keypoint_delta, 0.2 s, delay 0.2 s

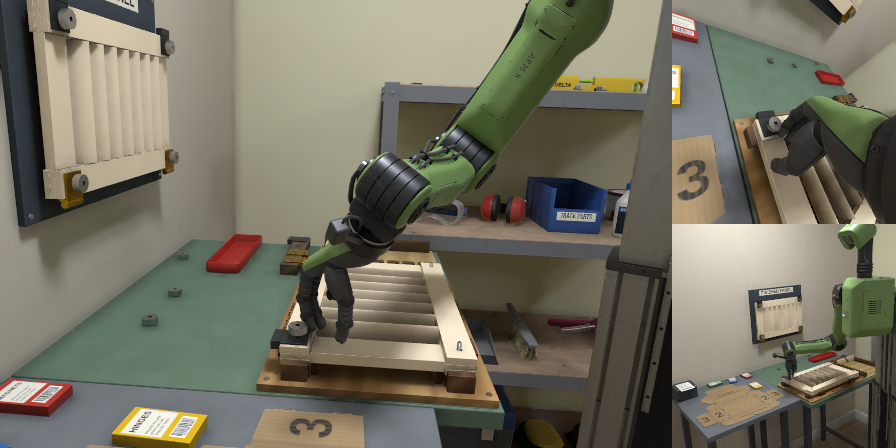R 0 295 641, 5 100 -3, -63 5 77, 37, tips 15 21 125, 23 73 125, 6 73 125, -10 40 66. Base. Camera 364, 1 23 97, 100 -4 0

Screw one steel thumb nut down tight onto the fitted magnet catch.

R497499493501498494495500500t500500500i500500500m500500500r500500500 B500500500
